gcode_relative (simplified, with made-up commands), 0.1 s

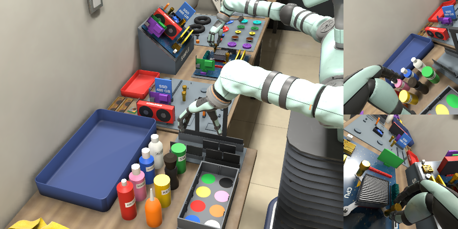R 602 -464 65, 0 1 -100, 57 82 1, 13, tips 13 26 105, 20 52 105, 5 52 106. L 425 406 234, -6 0 -100, -100 -1 6, 81, tips 13 10 103, 18 -89 104, 3 -90 105. Base. Camera 215 1151 841, 30 -76 -58, -94 -34 -4

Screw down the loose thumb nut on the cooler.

T1 G91 G1 X0.0 Y0.7 Z-0.3 A0.0 B0.0 C1.2 S0.0
T1 M100 (thumb) 0.1 3.3 -0.8
T2 G91 G1 X0.3 Y0.4 Z-0.3
